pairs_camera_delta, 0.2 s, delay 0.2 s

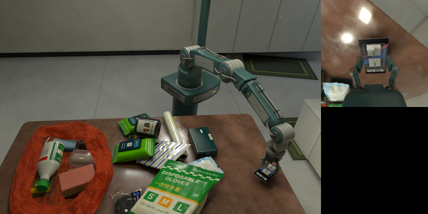R 466 263 1141, 0 80 60, 63 46 -62, 50. Base. Camera 943, 1 -80 -60

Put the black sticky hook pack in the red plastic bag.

position x=+1 y=-72 z=-55 rotation rx=+0.1 ry=+0.0 rz=+0.0 grip=-3
